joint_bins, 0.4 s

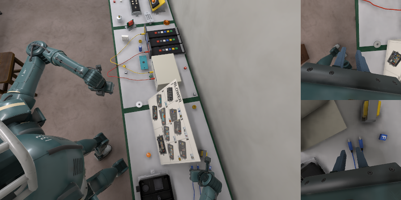R joints 87 64 -114 76 102 -58 -40, 493 -444 56, 10 11 -99, 74 -68 -1, 28. L joints 84 50 -83 124 81 -98 114, 391 195 204, 11 10 -99, 67 -74 0, 28. Torso joints 429. Base. Camera 338 -193 948, 26 24 -94, 75 -66 3

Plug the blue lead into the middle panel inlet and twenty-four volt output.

112 119 130 117 130 141 125 64 128 128 128 128 128 128 128 65 128 128 128 128
